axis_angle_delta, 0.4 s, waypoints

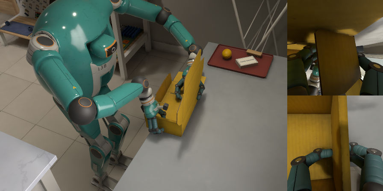R 472 -119 807, 42 -6 -90, 8 -99 11, 11, tips 0 -13 125, 12 15 128, -12 14 129. L 505 92 832, 21 -86 -47, 97 13 19, 75, tips 0 48 145, 12 -42 145, -12 -46 147. Base. Camera 896 -901 1835, -40 62 -68, 88 47 -8

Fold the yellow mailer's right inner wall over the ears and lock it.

right position: 0.0 0.4 0.3; rotation: 1.00 0.08 0.01 11.8; gripper: 0.0; thumb: 0.0 1.2 -0.4; index: 0.0 -1.9 -0.9; middle: 0.0 -1.6 -0.6
left position: -0.1 0.2 -1.6; rotation: 0.77 -0.64 0.01 1.7; gripper: 7.5; thumb: 0.0 -0.2 0.0; index: 0.0 -0.3 0.2; middle: 0.0 0.0 0.0
base: 0.0 0.0 0.0
